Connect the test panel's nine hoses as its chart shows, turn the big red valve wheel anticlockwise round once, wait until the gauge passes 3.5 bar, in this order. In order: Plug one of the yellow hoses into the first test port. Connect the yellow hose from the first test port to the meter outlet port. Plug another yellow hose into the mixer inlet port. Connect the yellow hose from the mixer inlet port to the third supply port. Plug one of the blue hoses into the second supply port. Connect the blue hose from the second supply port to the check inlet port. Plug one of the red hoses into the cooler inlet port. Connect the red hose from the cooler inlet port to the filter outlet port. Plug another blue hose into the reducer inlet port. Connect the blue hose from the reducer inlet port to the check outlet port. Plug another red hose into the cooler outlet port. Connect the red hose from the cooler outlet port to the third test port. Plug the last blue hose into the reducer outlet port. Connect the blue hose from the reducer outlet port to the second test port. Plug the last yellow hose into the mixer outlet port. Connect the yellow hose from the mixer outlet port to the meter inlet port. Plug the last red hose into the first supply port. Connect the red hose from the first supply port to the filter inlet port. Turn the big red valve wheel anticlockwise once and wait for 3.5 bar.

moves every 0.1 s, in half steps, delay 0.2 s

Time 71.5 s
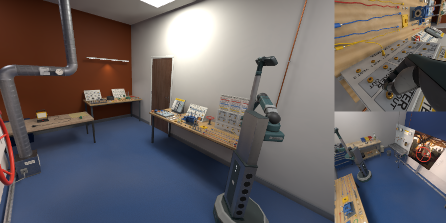C517 R794671720566571526437534569000t515538625i517550625m507544573e764565624

hold
hold
hold
hold
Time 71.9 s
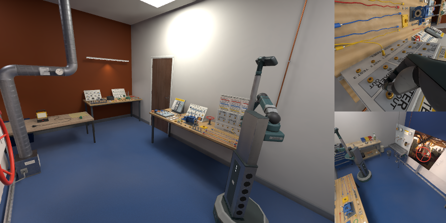C517 R794671720566571526437534569000t515539625i517550625m507543573e764565624

hold
Ri500502500
hold
hold
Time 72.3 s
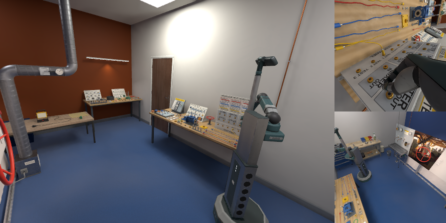C517 R794671720566571526437534569000t515539625i517550625m507543573e764565624

hold
hold
hold
hold
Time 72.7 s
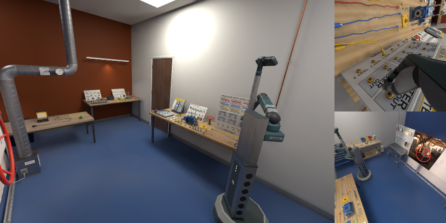C517 R794671720566571526437534569000t515539625i517550625m507543573e764565624

hold
hold
hold
hold
